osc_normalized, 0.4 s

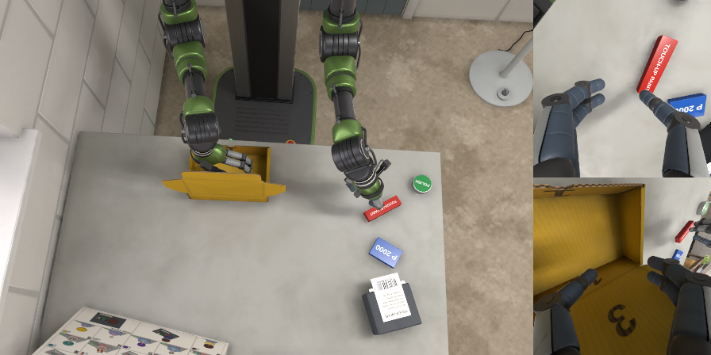R 537 -22 120, 12 57 -81, -1 82 57, 69, tips 0 -44 144, 12 42 145, -12 42 145. L 564 340 80, -8 10 -99, 70 71 1, 48, tips 0 33 146, 12 -32 146, -12 -32 146. Base. Camera 969 108 1435, -30 -3 -95, -8 100 -1

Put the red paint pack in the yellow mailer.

[0.000, 0.000, 0.000, 0.000, 0.000, 0.000, -0.09, 0.000, 0.000, 0.000, 0.000, 0.000, 0.000, 0.000, 0.000, 0.000, 0.077, 0.227, -0.037, 0.067, 0.080, -0.217, 0.24, 0.000, 0.000, 0.000, 0.000, 0.000, 0.000, 0.000, 0.000, 0.000, 0.000, 0.000, 0.000]
